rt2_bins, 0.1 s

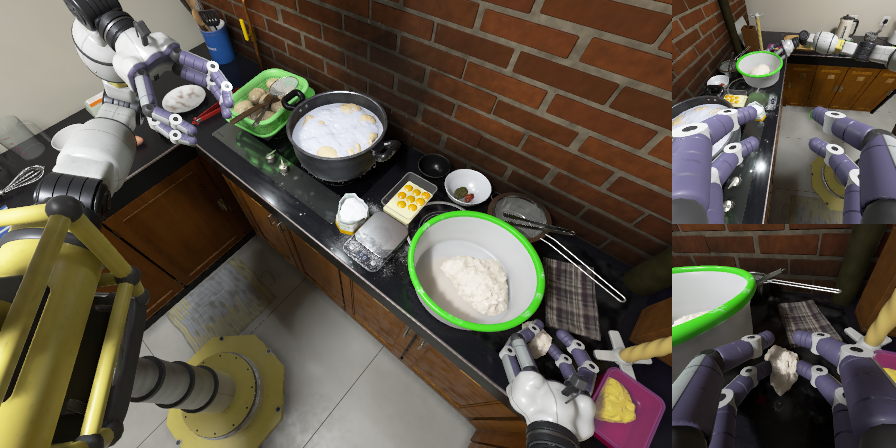R 1125 -79 38, 51 76 -41, 83 -56 0, 29, tips 29 -28 234, 29 27 234, -29 32 236, -29 -32 236. L 379 470 397, 58 -58 -57, -71 -71 0, 90, tips 30 58 234, 29 -57 234, -29 -58 234, -29 58 234. Camera 647 -190 892, 1 53 -85, 99 -12 -7

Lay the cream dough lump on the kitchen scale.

0 128 127 131 128 128 128 226 128 130 129 128 126 128 128 130 129 128 126 129 128 128 128 128 128 128 141 128 128 128 128 128 128 128 128 128 128 128 128
